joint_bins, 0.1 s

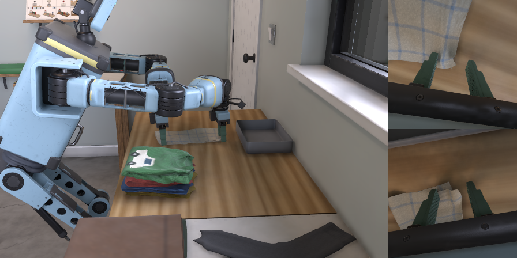R joints 113 16 -89 66 -98 81 -128, 636 -96 24, 8 4 -100, -3 -100 -4, 46. L joints 115 -2 -95 96 -98 89 -83, 395 -90 25, 5 5 -100, -3 -100 -5, 46. Torso joints 363. Base. Camera 268 -1474 602, 17 92 -36, 98 -18 0

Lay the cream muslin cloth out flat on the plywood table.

128 131 128 129 128 128 127 106 128 125 128 125 128 128 128 107 128 128 128 128
